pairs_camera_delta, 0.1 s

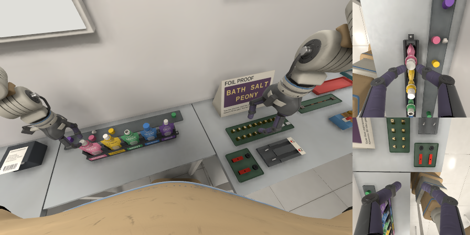R 278 17 407, 0 57 82, 26 79 -55, 41, tips 0 -29 146, 0 28 147. L -413 95 499, 0 57 82, -33 -78 54, 19, tips 0 18 146, 0 -18 147. Base. Head 0 55. Camera 643, 0 -57 -82

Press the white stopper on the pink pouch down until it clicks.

R: position x=+0 y=+0 z=+0 grip=+1 index index_x=+0 index_y=+1 index_z=+0 | L: position x=+0 y=+0 z=+1 grip=-8 thumb thumb_x=+0 thumb_y=-5 thumb_z=+0 index index_x=+0 index_y=+5 index_z=+0 | base forward=+0 left=+0 turn_left=+0.0 | head pan=+0.1 tilt=+0.0
